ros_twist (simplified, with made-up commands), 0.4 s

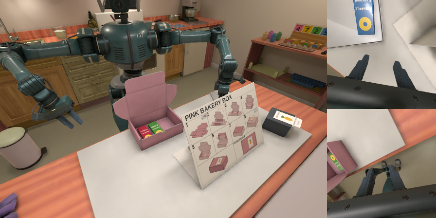R 436 -311 968, 3 35 -94, -6 -93 -35, 34. L 441 417 915, 1 0 -100, 81 -59 1, 56. Base. Camera 1026 -99 1426, -75 24 -61, 31 95 -1

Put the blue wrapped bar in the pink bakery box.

right_twist: {linear: {x: 0.000, y: 0.000, z: 0.000}, angular: {x: 0.00, y: 0.00, z: 0.00}}
right_gripper: {position: 0.034}
left_twist: {linear: {x: -0.006, y: 0.254, z: -0.010}, angular: {x: -0.01, y: 0.01, z: 0.50}}
left_gripper: {position: 0.056}
cmd_vel: {linear: {x: 0.000, y: 0.000}, angular: {z: 0.000}}
